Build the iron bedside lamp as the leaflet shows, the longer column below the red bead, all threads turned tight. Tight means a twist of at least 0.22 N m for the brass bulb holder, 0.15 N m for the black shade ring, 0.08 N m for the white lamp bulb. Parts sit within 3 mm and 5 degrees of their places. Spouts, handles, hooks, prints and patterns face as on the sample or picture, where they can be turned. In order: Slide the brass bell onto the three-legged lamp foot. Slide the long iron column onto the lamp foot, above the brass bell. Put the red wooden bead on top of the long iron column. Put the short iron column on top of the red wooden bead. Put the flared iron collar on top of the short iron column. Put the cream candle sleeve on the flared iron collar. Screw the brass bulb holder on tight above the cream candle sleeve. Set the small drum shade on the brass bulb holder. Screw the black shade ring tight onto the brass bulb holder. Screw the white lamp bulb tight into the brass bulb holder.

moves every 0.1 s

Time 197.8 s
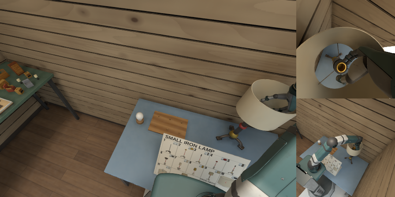C550 R650636354461580546553560440050t515515624i524579625m506579625e593549286

R493503497499557501500
R493503498499557501500
R493503499500556500500
R493503500500551500500
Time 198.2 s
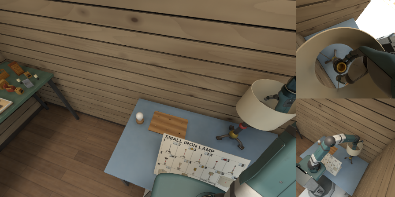C550 R649636353501580560499560420050t515515624i524579625m506580625e588545284

R494503501499543501500
R496499502499527501500
R498495501500512500500i501506501m500501500
R499496499500504500500m500500499
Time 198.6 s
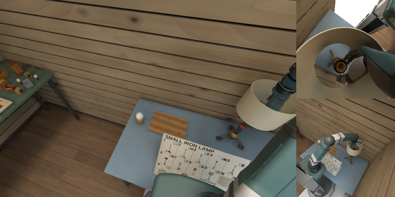C550 R648635354531580551458560432052t515515624i524584626m506580626e586545285

R500499499i500498500m500499500
Ri499495500
hold
R500500500500499500500
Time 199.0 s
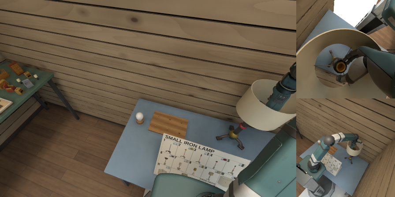C550 R648634353532580551458560432050t515514624i524581626m506579626e586545285

R501500499500492500500
R502501499500483500500
R504501499500470500500
R506501499500457500500
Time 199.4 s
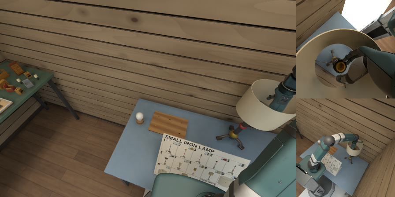C550 R649634353517580557476560423050t515514624i524580626m506579626e587545284

R506501499500449500500
R507501500501446500500
R506501502501444500500
R505502504500444500500
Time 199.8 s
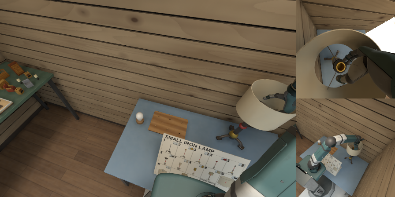C550 R650634354471580553538560430050t515514624i524580626m506579626e591547285

R505502505500445500500
R504502506500445500500
R502501506501445500500
R501501506501445500500
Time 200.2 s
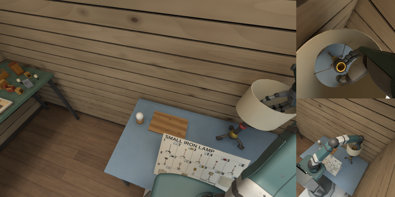C550 R650634354441580515577560480050t515514624i524580626m506579626e596553289

R500501507500444500500
R498501507500444500500
R497501506500444500500
R496501505500445500500
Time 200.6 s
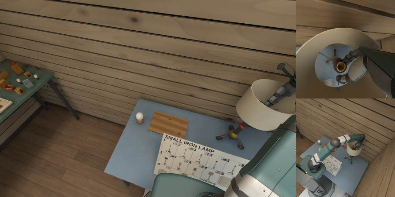C550 R650634355449580467566561544050t515514624i524580626m506579626e598559294

R495501504500445500500
R494501503500444500500
R493501502500445500500
R493501501500445500500
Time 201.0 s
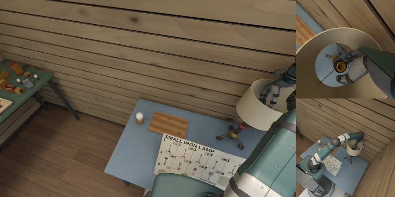C550 R649634356490580440513560579050t515514624i524580626m506579626e597561297

R494501499500445500500
R494501497500444500500
R494501496500445500500
R494501495500445500500
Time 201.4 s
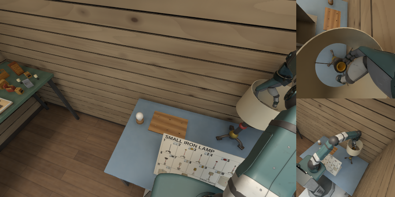C550 R648634355537580453451560563050t515514624i524580626m506579626e592556296

R496501495500445500500
R497501494500445500500
R499501493499445500500
R500501493499444500500
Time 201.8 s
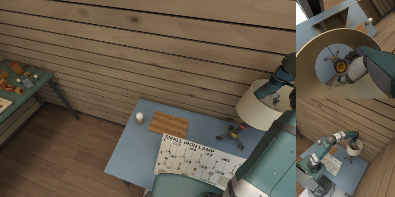C550 R648634355560580495421560507050t515514624i524580626m506579626e588550292

R501501493500446500500
R502501495500451500500
R502501496499463500500
R502501498500477500500
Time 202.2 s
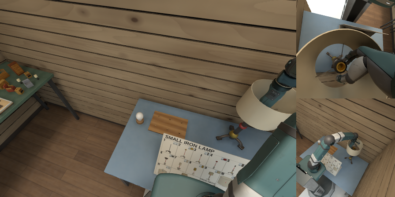C550 R648634354549580535435560454050t515514624i524580626m506579626e586546287

R501501499500489500500
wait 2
R500501500500500500500
hold
R500502500
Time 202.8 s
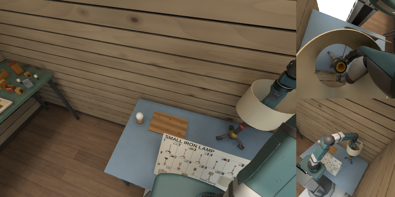C550 R648634354545580540440560447050t515514624i524580626m506579626e586546286

R500505500
R500509501500502500500
R499507502500513500500
R498504503500526500500i500501500
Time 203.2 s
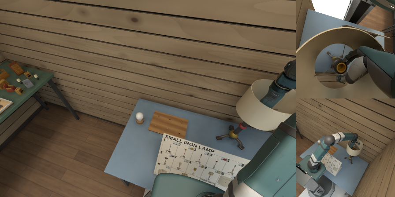C550 R648636354550580534434560455049t515514624i524578626m506579626e586546288

R498504505500540500500
R499503507500551500500
R500503508500555500500i500503500m500501500
R502503508500556500500i500503500
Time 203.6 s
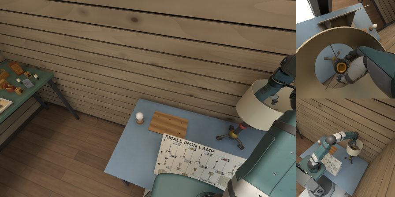C550 R648636355560580497420560503049t515514624i524578625m506579625e588550292

R503503507500557500500i500504500
R504503506500557500500
R506503505500557500500
R507503504500556499500i501504500
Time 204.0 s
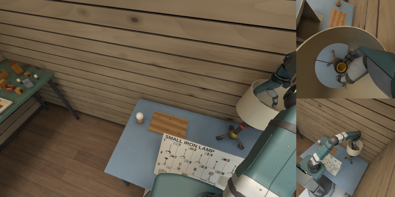C550 R648636356533580449455560566050t515514624i524579625m506579625e593557297

R507504503500556499500
R508504501500557499500
R508503500500557500500i500504500m500501500
R508503498500556500500
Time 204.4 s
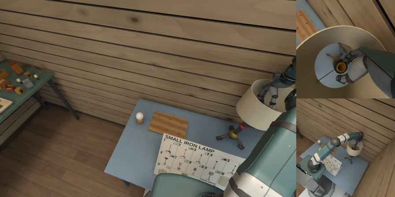C550 R649636356492580440511560579049t515514624i524578625m506579625e597561298

R507503496500557500500i500505500
R506503495500557500500
R505503495500556500500
R504503494500556500500
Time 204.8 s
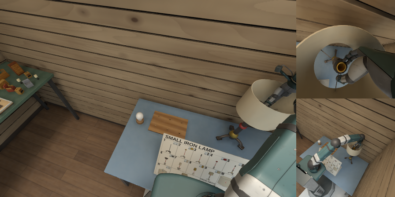C550 R650636355447580471570560538049t515514624i524578625m506579625e599560294

R502503493500557500500i500505501
R501503492500557500500
R500503492500557500500
R498503493500556501500i500506501
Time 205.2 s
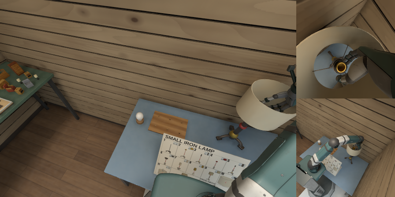C550 R650636354444580521576560474049t515514624i524578625m506580625e596553289

R496503494499557501500
R495503494499557501500
R494504495500557500500i500507500
R493504497500556500500
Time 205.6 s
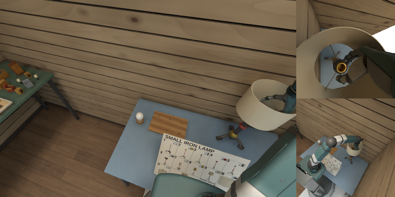C550 R650636354477580556531561427049t515514624i524578626m506580625e591548285

R492504498499556501500i500508500
R493504500499555501500m500499500
R493504501499551501500
R494503501500544500500
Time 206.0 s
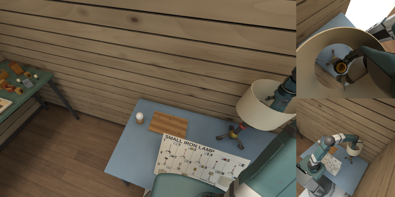C550 R649636353522580556470560426049t515514624i523578625m506579625e587546285

R496499501500527500500i501508500
R498496501500512500500
R500496500
Ri500497500
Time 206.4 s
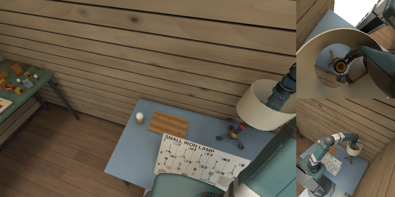C550 R648635353532580551458560432053t515514624i524586625m506579625e586545285

Ri500494500
hold
R500501500500499500500i500497500
R501501500500493500500
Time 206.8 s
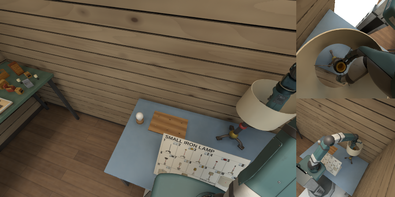C550 R648635353531580552459560431050t515514624i524580626m506579625e586545285

R502501499500484500500
R504501498500469500500
R505501498500456500500
R506501499500449500500
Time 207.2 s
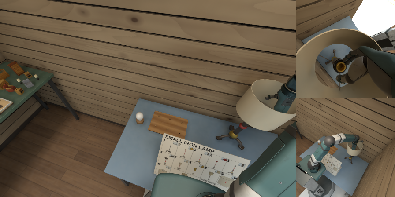C550 R649635353501580560498560420050t515514624i524580626m506579625e588545284

R507502501500446500500
R507501503500445500500
R506501504500444500500
R505501504500444500500
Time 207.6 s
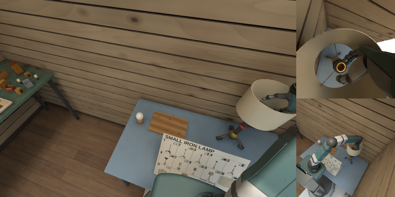C550 R650635354457580542557560444050t515514624i524580626m506579625e592549286

R503502505500445500500
R502502506500445500500
R501501507500444500500
R500501507500444500500
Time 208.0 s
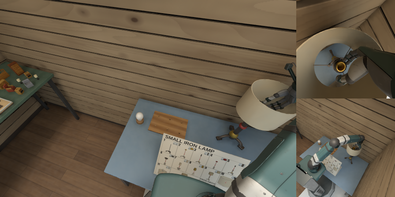C550 R650635355440580496579561505050t515514624i524580626m506579625e597555290

R498501507501445500500
R497501506501445500500
R496501505500445500500
R495501504500445500500
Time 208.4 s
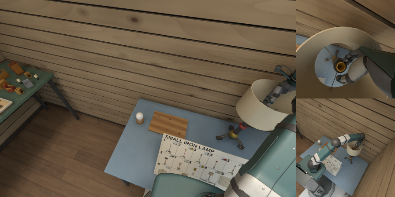C550 R650635356462580453550560562050t515514624i524580626m506579625e599560295

R494501503500444500500
R493501502500444500500
R493501501500445500500
R493501499500445500500
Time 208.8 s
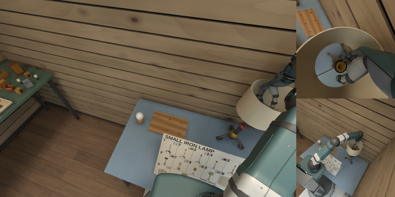C550 R649635356509580440489560579050t515514624i524580626m506579625e596560297

R494501498500444500500
R494501496500445500500
R495501495500445500500
R496501494500444500500
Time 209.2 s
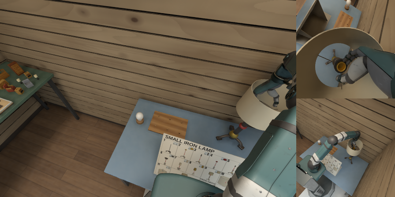C550 R648635355550580467434560545050t515514624i524580626m506579625e591555295

R497501494500444500500
R498501494499445500500
R500501493499446500500
R502501493500447500500
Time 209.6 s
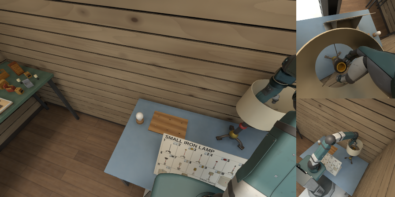C550 R648635354559580514422560482050t515514624i524580626m506579625e587549290

R502501494500451500500
R502501496499463500500
R502501498500476500500
R501501499500488500500
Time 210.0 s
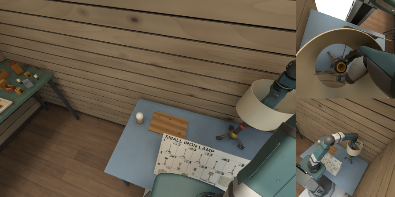C550 R648635353546580540440560448050t515514624i524580626m506579625e586546287

R500501500
hold
hold
R500505500
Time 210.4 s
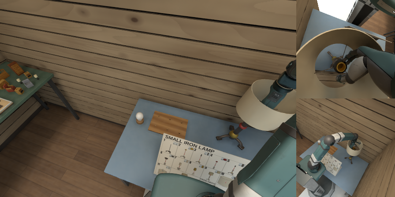C550 R648635354545580540440560447050t515514624i524580626m506579625e586546286

R500508500500503500500
R499507501500513500500
R498504503500526500500
R498504506500540500500
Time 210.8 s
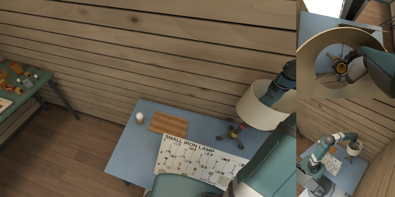C550 R648637354554580527428560465049t515514624i524577625m506579625e587547288

R499503508500550500500
R500503508500555500500i500503500m500501500
R501503508500557500500
R503503507500557500500
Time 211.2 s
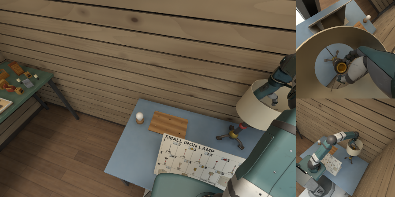C550 R648637355556580479425560528049t515514624i524577625m506579625e589552294

R504503506500556500500i500504500
R505503505500556499500
R507503504500557499500m500501501
R508503503500557500500i499504501
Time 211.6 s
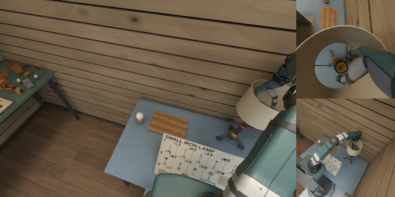C550 R648637356522580444470560574049t515514624i524578625m506579625e594558297

R508504501500556500500i499504501
R508504499500557500500
R507504498500557500500
R507504496500556500500i500505500
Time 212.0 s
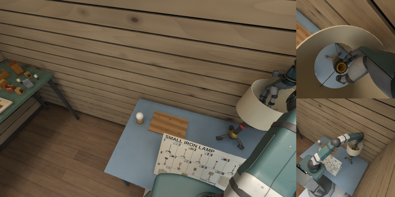C550 R649637356479580443527560575049t515514624i523578625m506579626e598562297

R506504495500556500500
R505504494500557500500
R504504493500557500500
R502504493500557500500i501505501
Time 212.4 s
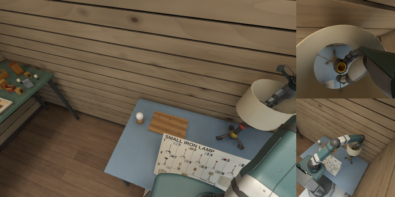C550 R650637355443580483577560523049t515514624i523578625m506579626e599558293

R501503492500557501500
R500504492499557501500m500501500
R498504493499556501500i501506500
R496504494500556500500i501507500
